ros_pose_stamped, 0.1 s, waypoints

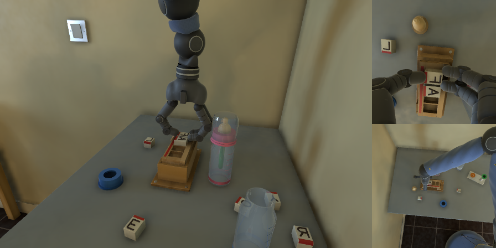R 642 -538 70, 1 4 -100, 21 -98 -3, 28, tips 0 -26 157, 15 24 158, -15 23 158. Base. Camera 123 -755 365, 85 34 -41, 39 -92 3
pose: {position: {x: 0.6424, y: -0.5377, z: 0.0704}, orientation: {x: -0.994, y: -0.107, z: -0.004, w: 0.018}}
gripper: {position: 0.0275}
thumb: {thumb_x: 0.0000, thumb_y: -0.0265, thumb_z: 0.1565}
index: {index_x: 0.0152, index_y: 0.0238, index_z: 0.1578}
middle: {middle_x: -0.0152, middle_y: 0.0234, middle_z: 0.1576}
base: {forward: 0.0000, left: 0.0000, turn_left: 0.000}

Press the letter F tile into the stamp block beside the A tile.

pose: {position: {x: 0.6429, y: -0.5384, z: 0.0709}, orientation: {x: -0.994, y: -0.104, z: -0.004, w: 0.020}}
gripper: {position: 0.0118}
thumb: {thumb_x: 0.0000, thumb_y: -0.0255, thumb_z: 0.1565}
index: {index_x: 0.0152, index_y: 0.0228, index_z: 0.1578}
middle: {middle_x: -0.0152, middle_y: 0.0224, middle_z: 0.1576}
base: {forward: 0.0001, left: 0.0001, turn_left: 0.000}
